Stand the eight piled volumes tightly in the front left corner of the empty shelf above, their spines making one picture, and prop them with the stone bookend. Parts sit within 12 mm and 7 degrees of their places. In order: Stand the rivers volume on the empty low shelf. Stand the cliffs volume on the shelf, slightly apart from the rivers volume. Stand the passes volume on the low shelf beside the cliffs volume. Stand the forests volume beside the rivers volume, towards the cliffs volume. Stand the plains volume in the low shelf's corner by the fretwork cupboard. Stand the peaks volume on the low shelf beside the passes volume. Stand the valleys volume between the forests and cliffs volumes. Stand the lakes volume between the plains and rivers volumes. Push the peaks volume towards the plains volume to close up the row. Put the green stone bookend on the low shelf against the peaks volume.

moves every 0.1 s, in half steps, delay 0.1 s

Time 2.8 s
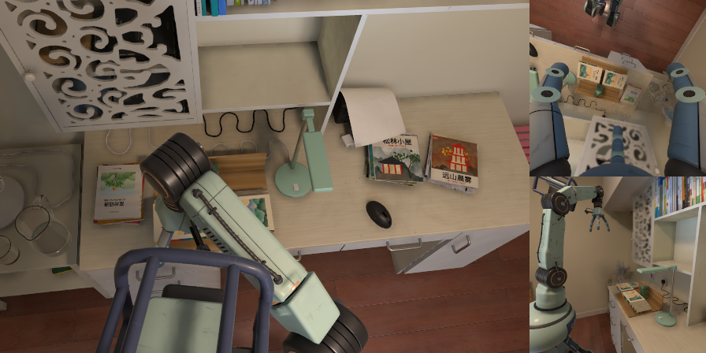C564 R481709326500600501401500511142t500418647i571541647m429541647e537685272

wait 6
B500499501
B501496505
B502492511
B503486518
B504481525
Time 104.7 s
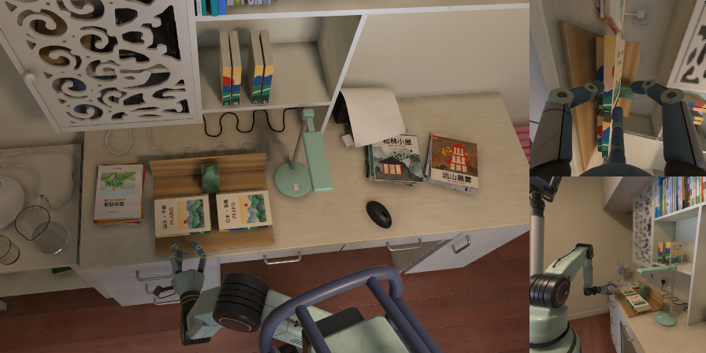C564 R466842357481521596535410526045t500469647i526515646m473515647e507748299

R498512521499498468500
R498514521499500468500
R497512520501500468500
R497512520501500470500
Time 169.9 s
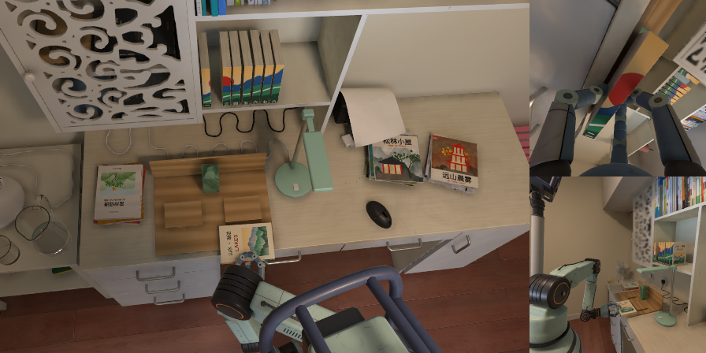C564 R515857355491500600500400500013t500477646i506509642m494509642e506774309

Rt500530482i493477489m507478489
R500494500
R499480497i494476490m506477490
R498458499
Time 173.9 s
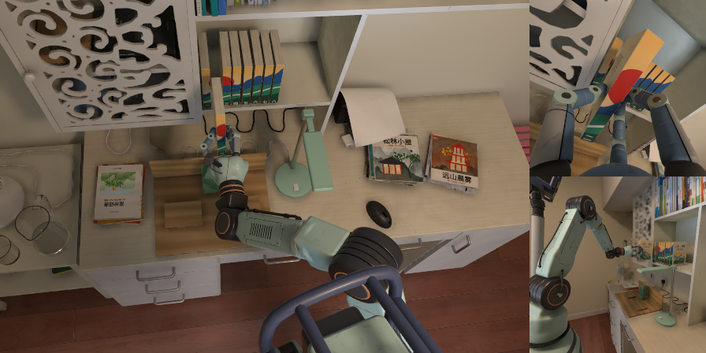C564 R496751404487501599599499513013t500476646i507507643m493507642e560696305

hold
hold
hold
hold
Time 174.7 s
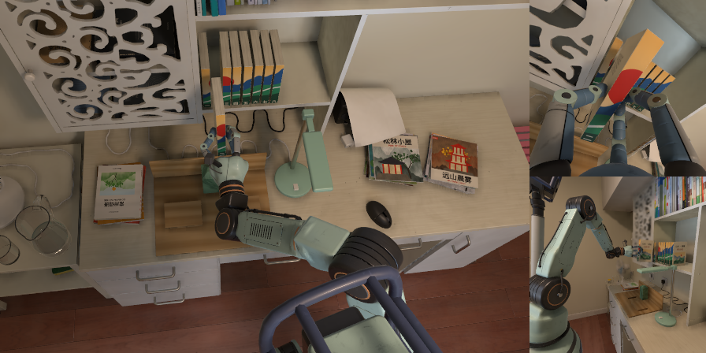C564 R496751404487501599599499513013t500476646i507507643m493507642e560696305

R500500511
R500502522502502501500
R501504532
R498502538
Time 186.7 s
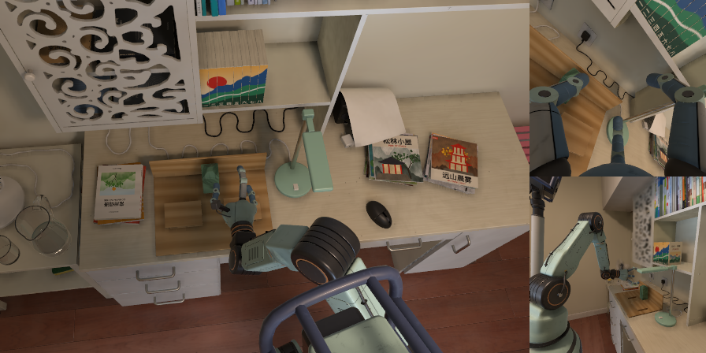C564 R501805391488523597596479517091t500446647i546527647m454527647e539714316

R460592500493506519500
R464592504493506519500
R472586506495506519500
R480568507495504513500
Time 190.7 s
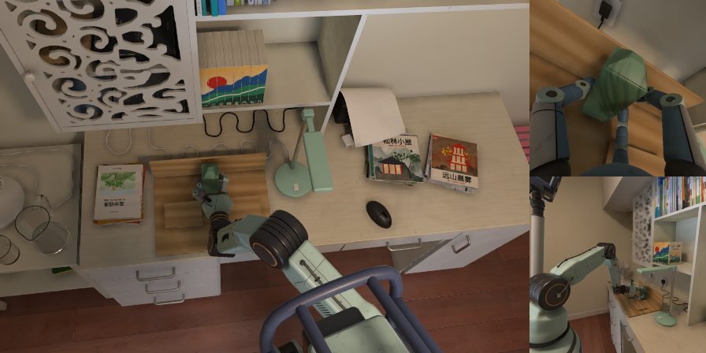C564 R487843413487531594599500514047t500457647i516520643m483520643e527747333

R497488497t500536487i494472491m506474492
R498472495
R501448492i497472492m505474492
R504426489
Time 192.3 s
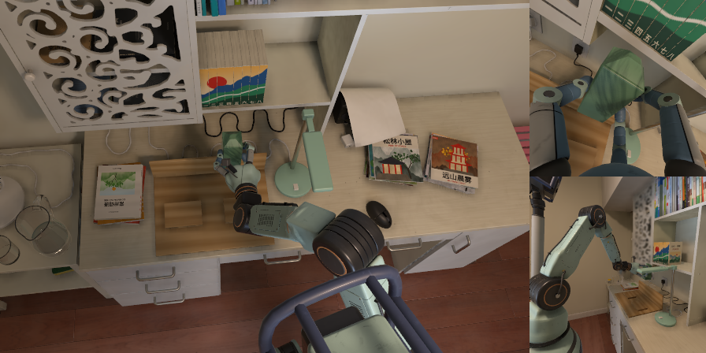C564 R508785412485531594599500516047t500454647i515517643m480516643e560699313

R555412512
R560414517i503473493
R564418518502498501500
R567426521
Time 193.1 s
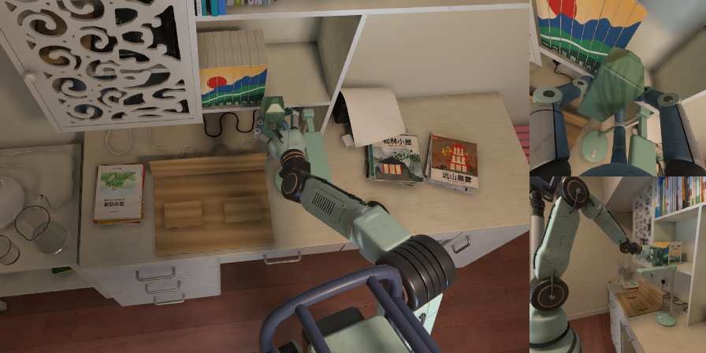C564 R534755421484531594599501517047t500453647i515517643m480516643e580688299

R516490508
hold
hold
hold
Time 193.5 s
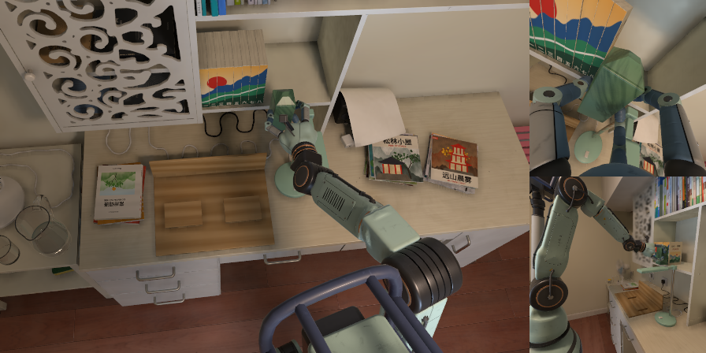C564 R538754422484531594599500517047t500453647i515517643m480516643e580688299

hold
hold
R500494496
hold
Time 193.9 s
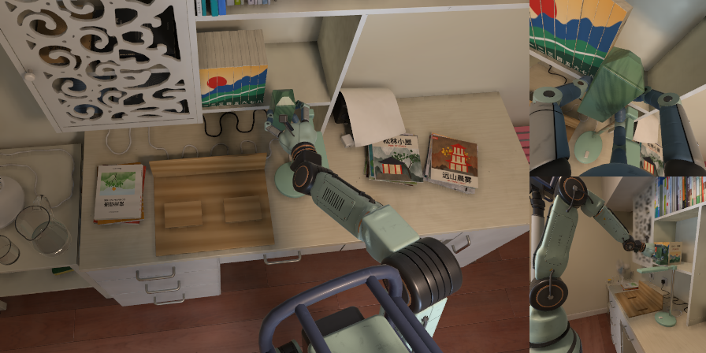C564 R537754422484531594599500517047t500453647i515517643m480516643e580688298

hold
hold
hold
Rt500540485i504473494m502476494
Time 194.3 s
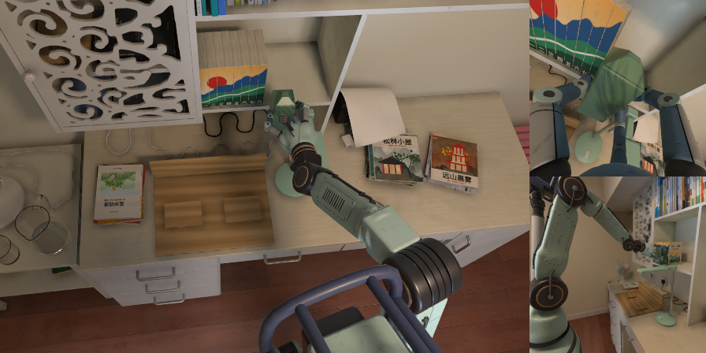C564 R537754422484531594599500517047t500453647i515517643m480516643e580688298

R500496500
R500500511
R498502523
R497506537501500498500
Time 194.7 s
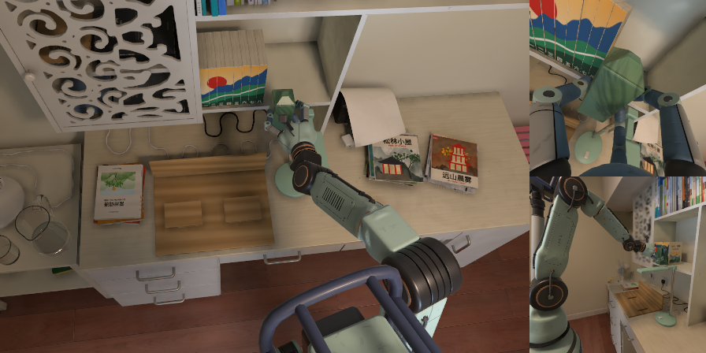C564 R537754424484531594599500517047t500453647i515517643m480516643e579689300

R495508547501500496500
R495508552
R495506554
R494502549
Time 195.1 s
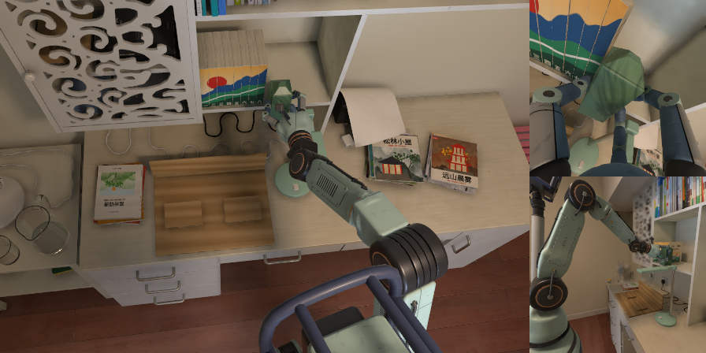C564 R536757435485531594599498517047t500453647i515517643m480516643e576693310

R494502545
R493504529
R491508514
R493508502
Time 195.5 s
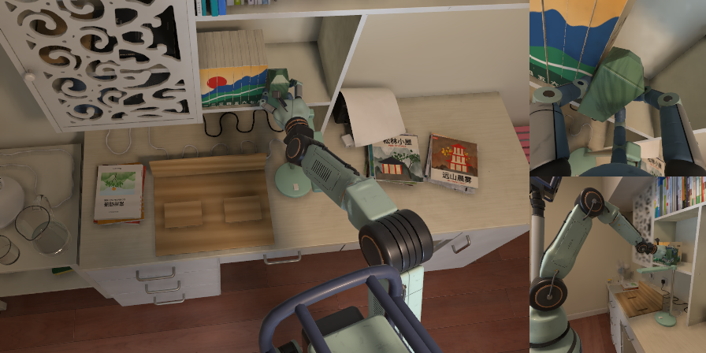C564 R535759443485531594599498517047t500453647i515517643m480516643e573697316

R497510497t500533490i499482495m503481495
R499508497502500501500t500513498i499494499m501493499
Rt500499500i500501500m499500500
Rt500497500i502502500m497501500
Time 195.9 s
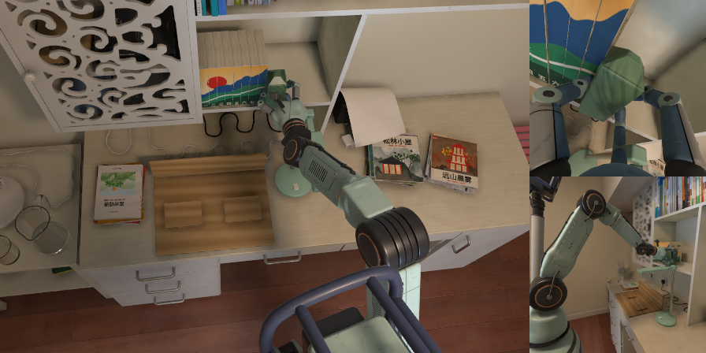C564 R534760443485530594599498517048t500453647i515518643m481516643e573697317

Rt500495500i505502500m495502500
Rt500485500i527512502m475511502
R500502500t500483500i536512502m467514502
Rt500491500i527508502m474510502
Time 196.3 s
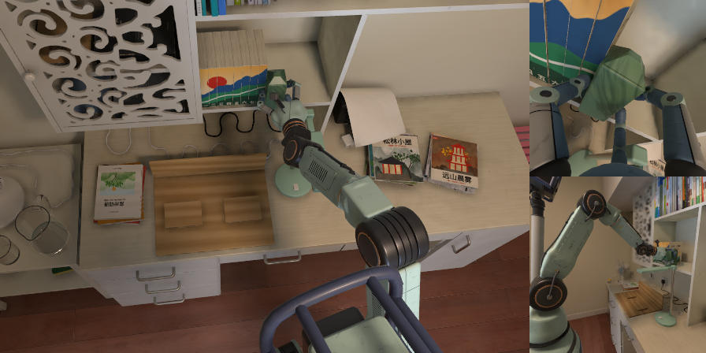C564 R534761443485530594599498517061t500446647i522521644m475520644e573697317

Rt500502500i513502501m489504501
Rt500509500m499499500
Rt500507500
Ri500499500m501499500
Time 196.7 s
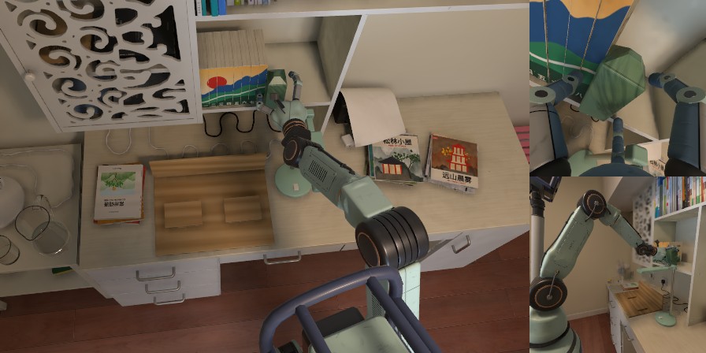C564 R534761443485530594599498517098t500442647i548529647m451529646e573697317

hold
hold
hold
hold
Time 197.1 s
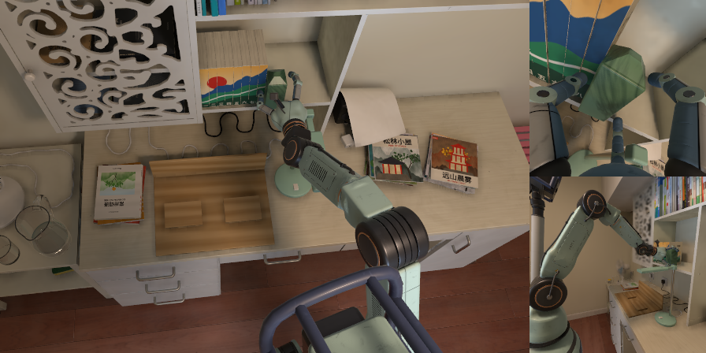C564 R534761443485530594599498517096t500444647i548528647m452528646e573697317

hold
hold
hold
R505494493t500498500i502501500m498501500
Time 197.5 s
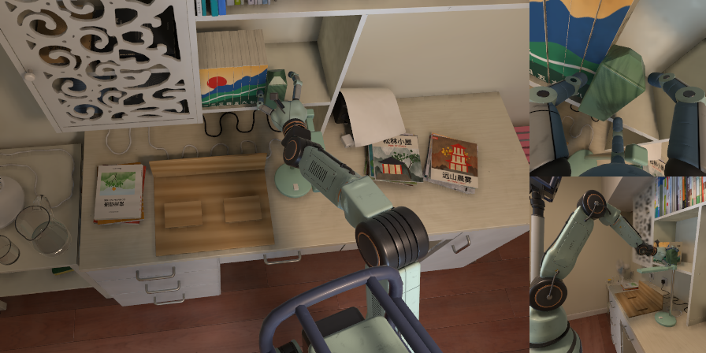C564 R534761443485530594599498517096t500444647i548528647m452528646e573697317

R509488482
R510476463
R508468450501500498500
R507476460503498486500
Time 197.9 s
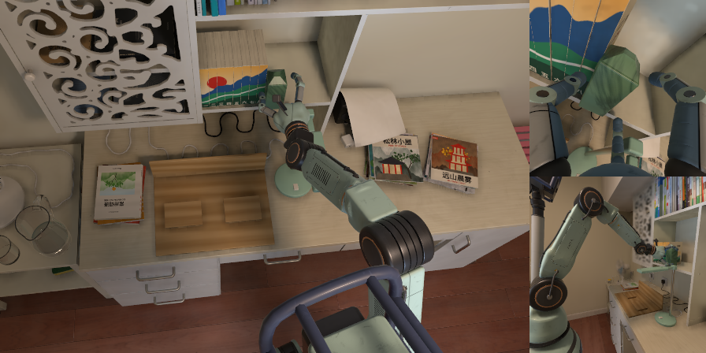C564 R535757438485530594599498517099t500442647i550529647m450529646e576693310

R507490481507496477500
R506498496511494470500
R504500501513494466500
R504502501514494464500
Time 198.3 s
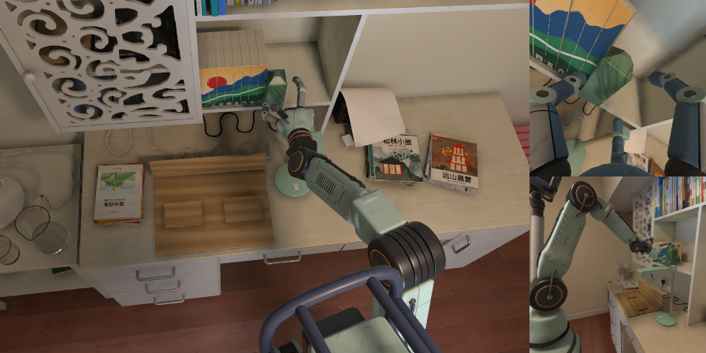C564 R537755434487527595596479519099t500442647i550529647m450529646e576692308

R506502502514496464500
R506502502514496464500
R506502502513494466500
R507504503514494464500
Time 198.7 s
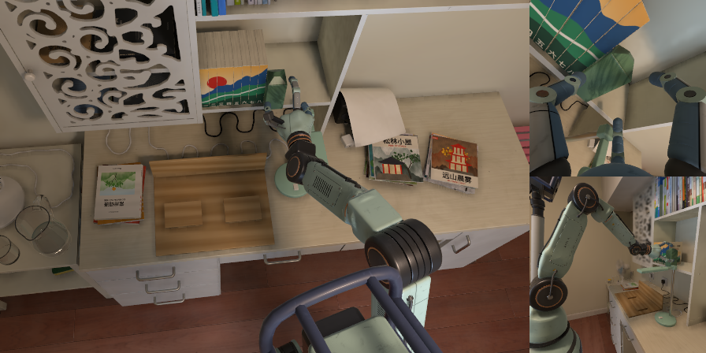C564 R538755434489520597586453519099t500442647i550529647m450529646e575693309

R507504503512494464500
R506504502512494464500
R506502502514494464500
R505502504513494466500
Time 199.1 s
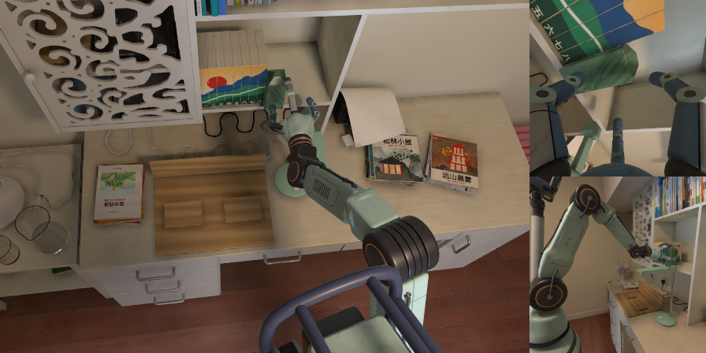C564 R540755435490514599569430517099t500442647i550529647m450529646e575694311

R505502504512494468500
R504502506510496474500
R503502510507498481500
R501502520
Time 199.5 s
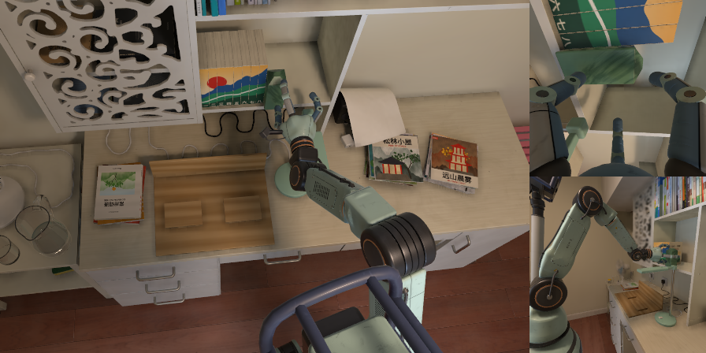C564 R540756436488508599552415513099t500442647i550529647m450529646e574695314

R498502527501500496500
R497502531
R496502533
R496504537
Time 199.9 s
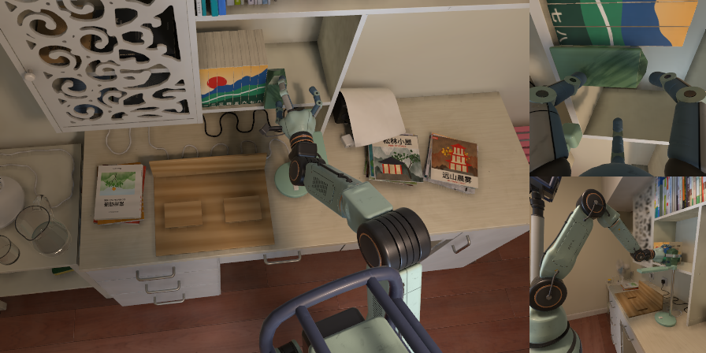C564 R540756441488508599549414513100t500442646i550529647m450529646e573698317

R495504541
R495504541
R496504539
R497504535
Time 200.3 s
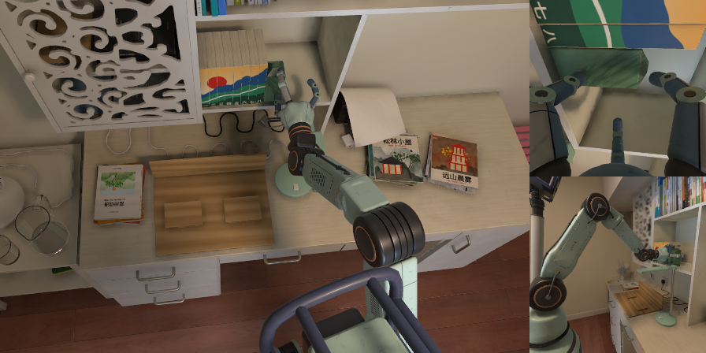C564 R539756448488508599549414513100t500442646i550529647m450529646e572701322

R496504533
R498502523
hold
Rt500501500
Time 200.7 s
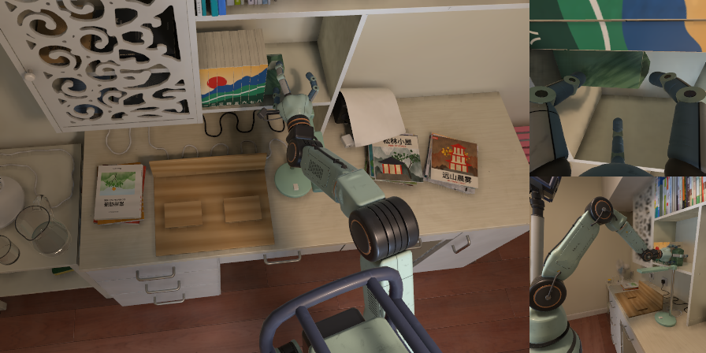C564 R539757453488508599549414513100t500441646i550529647m450529646e572703325

hold
R500500500502500501500
R499500497
R501498487
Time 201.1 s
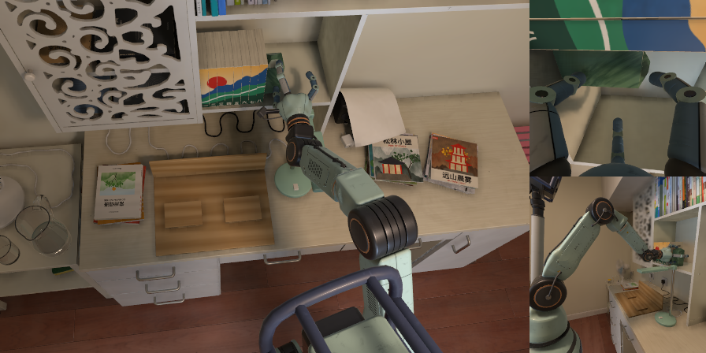C564 R539757453488507599549414512099t500442646i550529647m450529646e571703325

R502494473
R507490449
R511484431
R514474418
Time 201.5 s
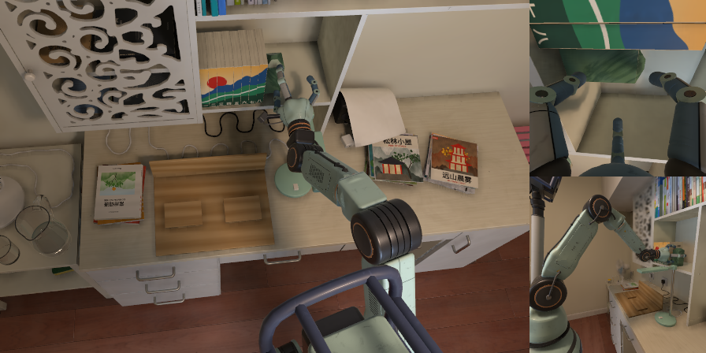C564 R540755445488507599549414512099t500442646i550529647m450529646e573698318

R516468412
R519462411
R520460414
R518464419
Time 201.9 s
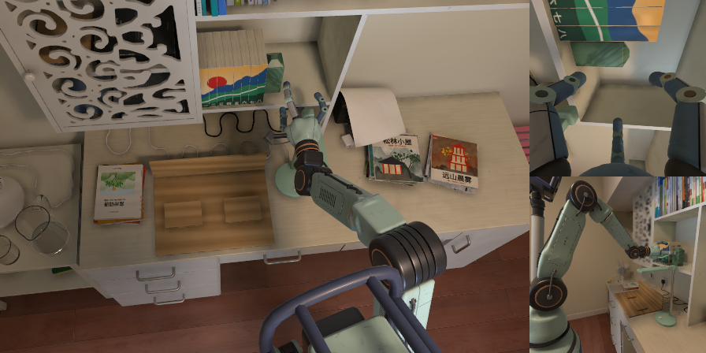C564 R543748426488507599549414512099t500442646i550529647m450529646e580689301

R515468427
R512476447
R508484467
R503492486
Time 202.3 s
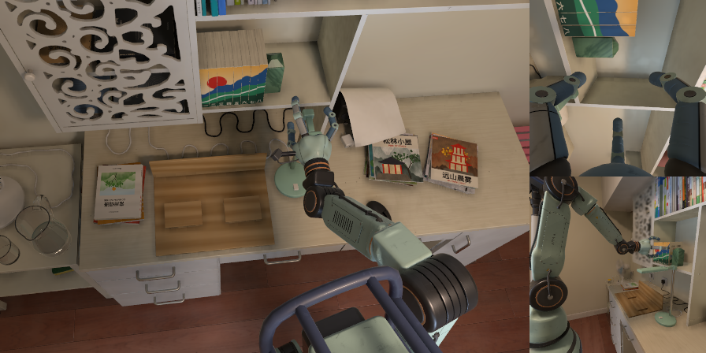C564 R547742412488507599549414512099t500442646i550529647m450529646e585685289

hold
hold
R500500500
hold
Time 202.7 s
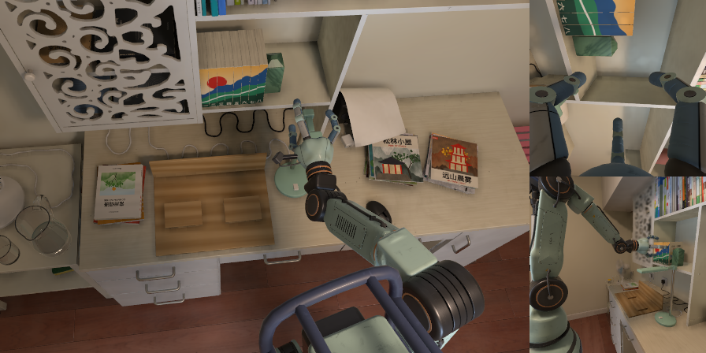C564 R547742411488507599549414512099t500442646i550529647m450529646e585685288

hold
hold
hold
hold
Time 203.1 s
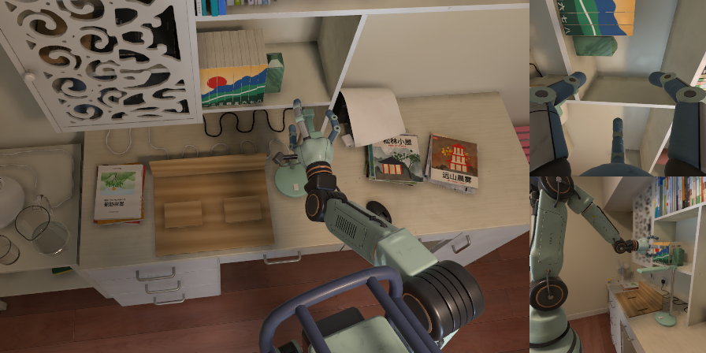C564 R547742411488507599549414512099t500442646i550529647m450529646e585685288

hold
hold
hold
hold
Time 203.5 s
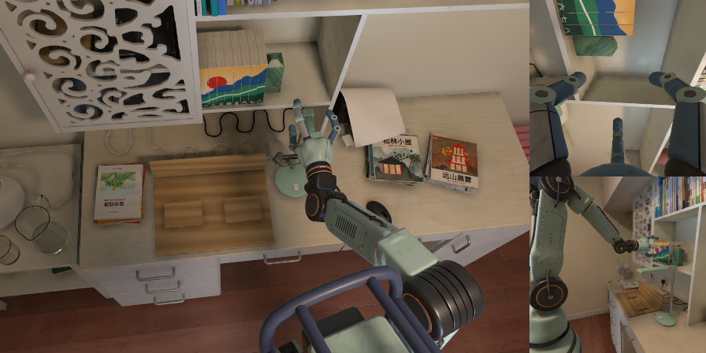C564 R547742411488507599549414512099t500442646i550529647m450529646e585685288

hold
hold
hold
hold
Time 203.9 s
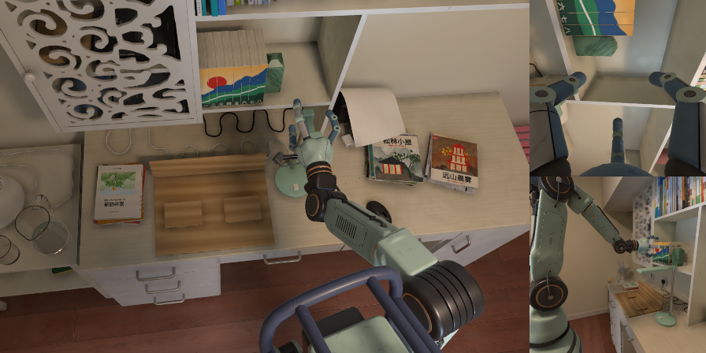C564 R547742411488507599549414512099t500442646i550529647m450529646e585685288

hold
hold
hold
hold
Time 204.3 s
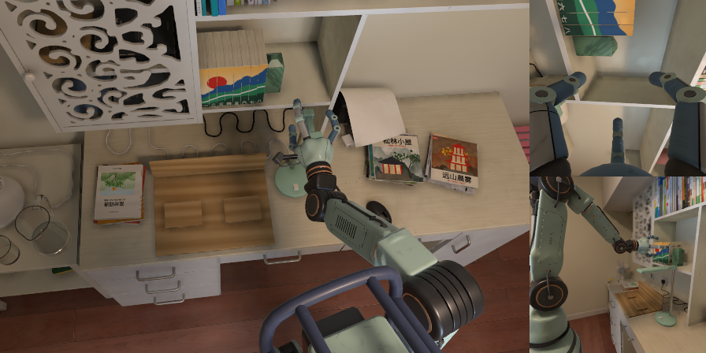C564 R547742411488507599549414512099t500442646i550529647m450529646e585685288

done
